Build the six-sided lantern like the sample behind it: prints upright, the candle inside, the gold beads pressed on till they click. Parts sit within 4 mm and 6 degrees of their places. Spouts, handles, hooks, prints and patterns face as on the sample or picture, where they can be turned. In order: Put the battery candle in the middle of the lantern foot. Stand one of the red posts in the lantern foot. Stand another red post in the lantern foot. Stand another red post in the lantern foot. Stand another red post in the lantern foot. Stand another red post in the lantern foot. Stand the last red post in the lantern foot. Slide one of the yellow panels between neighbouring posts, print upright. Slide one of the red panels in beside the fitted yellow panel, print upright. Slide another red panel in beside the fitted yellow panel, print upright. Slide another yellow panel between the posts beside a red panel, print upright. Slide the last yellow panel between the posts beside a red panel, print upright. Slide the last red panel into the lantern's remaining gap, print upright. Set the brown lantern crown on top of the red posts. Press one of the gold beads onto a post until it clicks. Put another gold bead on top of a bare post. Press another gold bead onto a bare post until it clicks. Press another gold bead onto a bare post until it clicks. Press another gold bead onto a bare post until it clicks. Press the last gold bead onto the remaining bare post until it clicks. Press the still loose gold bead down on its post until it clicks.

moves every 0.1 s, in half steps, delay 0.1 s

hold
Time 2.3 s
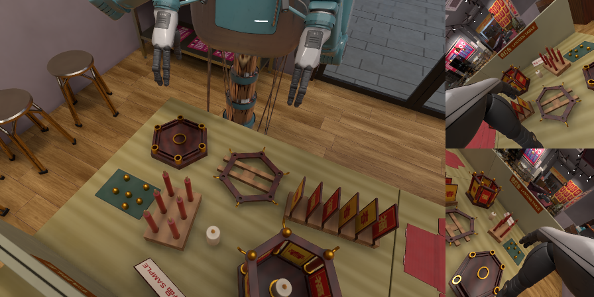C553 R467604393500600500477500403096t515488623i524605624m506606625e416586452 L549604377500600500523500597096t515512623i523394624m506394625e588610433

hold
Li501500500
Li502500500m501500500
Li502500500m502500500
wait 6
Ri501500500
Ri502500500m501500500
Rm502500500
Rm502500500
hold
Ri501500500
hold
hold
R491498501 L497496495
R478494503 L496488486e505490472
R458488505 L492476472e551466428
R443482506 L492468460e569446405
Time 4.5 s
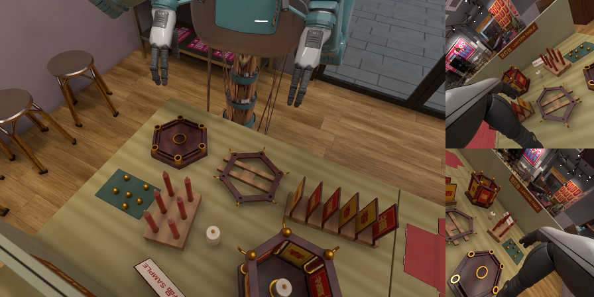C553 R464603394500600500477500403096t515488623i524605624m506606625e412584455 L548602375500600500523500597096t515512623i523394624m506394625e592607425

R432478509 L495464452e548444411
R418476511 L490458448e519448422
R408474512 L488456448e500454435
R405472513 L490466459e495466456
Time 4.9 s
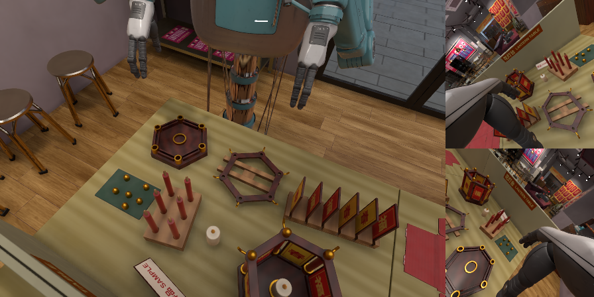C553 R448598395500600500477500403096t515488623i524605624m506606625e401573468 L547594364500600500523500597096t515512623i523394624m506394625e598596408

R408470512 L496478473
R410470510 L498490487
R417474510
R436482508
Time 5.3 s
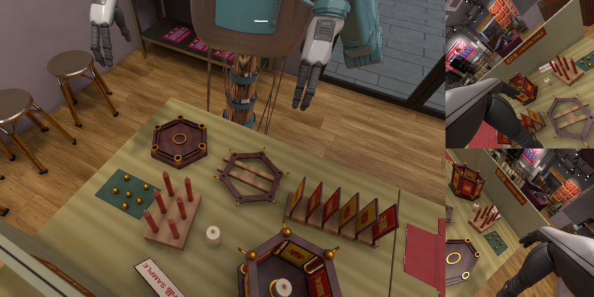C553 R429592398500600500477500403096t515488623i524605624m506606625e393557483 L546590359500600500523500597096t515512623i523394624m506394625e597593405

R460488506
R482494503 L502500501
hold
hold
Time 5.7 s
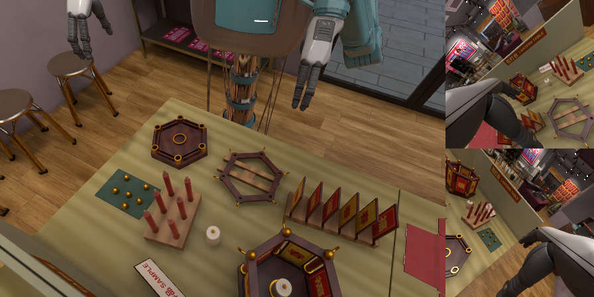C553 R421590399500600500477500403096t515488623i524605624m506606625e392551487 L546590359500600500523500597096t515512623i523394624m506394625e597593405

hold
B500502496
B502507485
B504515470
B505522455
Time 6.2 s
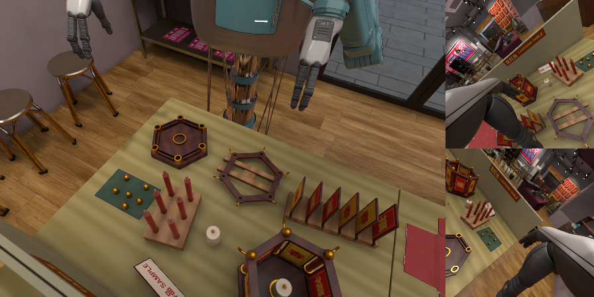C553 R421590401500600500474500403096t515488623i524605624m506606625e395551491 L544590358500600500526500597096t515512623i523394624m506394625e597593400

B507527444
B508531436
B509533431
B509533430
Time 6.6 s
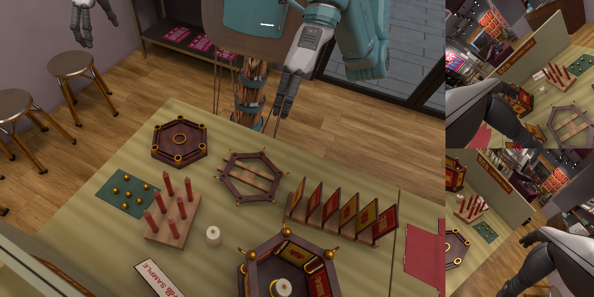C553 R420590415500600500458500409096t515488623i524605624m506606625e412551509 L534590351500600500542500591096t515512623i523394624m506394625e593593381

B509532433
B508530439
B506526447
B505520459
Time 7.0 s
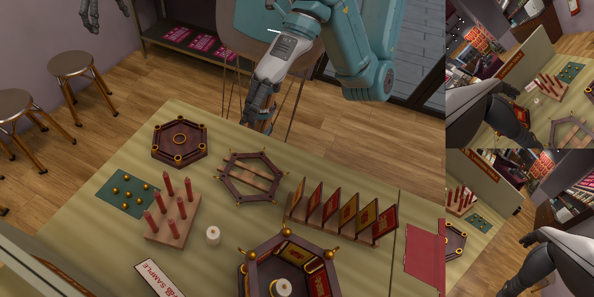C553 R423590430500600500440500420096t515488623i524605624m506606625e432551524 L521590344500600500560500580096t515512623i523394624m506394625e585593364

B503513473
B501505487
hold
hold
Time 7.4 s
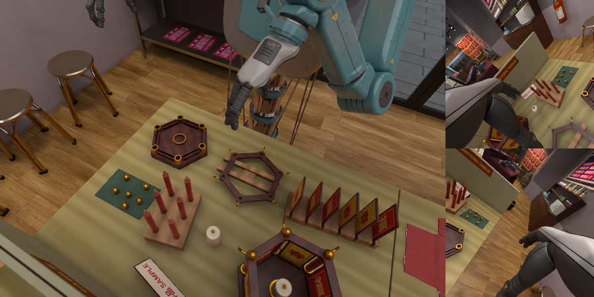C553 R424590435500600500435500424096t515488623i524605624m506606625e438551527 L516590343500600500565500576096t515512623i523394624m506394625e583593359

hold
hold
hold
hold
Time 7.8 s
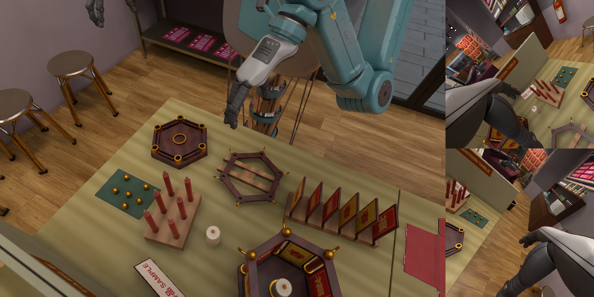C553 R424590435500600500435500424096t515488623i524605624m506606625e438551527 L516590343500600500565500576096t515512623i523394624m506394625e583593359

hold
R500506500e500506500 L500506500e501506498
R500520500e500518500 L500520500e501518496
R500534500e498532499 L500534500e503532492
